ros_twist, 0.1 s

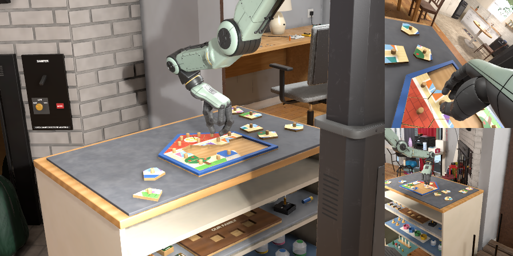R 579 -65 64, 0 1 -100, -85 -53 0, 16, tips 19 38 149, 31 73 150, 8 74 150, -13 48 79. Base. Camera -801 851 615, 82 -48 -31, -52 -85 -5

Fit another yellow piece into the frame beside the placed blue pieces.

twist: {linear: {x: -0.024, y: -0.119, z: 0.034}, angular: {x: 0.00, y: -0.01, z: 0.21}}
gripper: {position: 0.018}
thumb: {thumb_x: 0.000, thumb_y: 0.000, thumb_z: 0.000}
index: {index_x: 0.000, index_y: 0.000, index_z: 0.000}
middle: {middle_x: 0.000, middle_y: 0.000, middle_z: 0.000}
ring: {ring_x: 0.000, ring_y: 0.000, ring_z: 0.000}
cmd_vel: {linear: {x: 0.000, y: 0.000}, angular: {z: 0.00}}
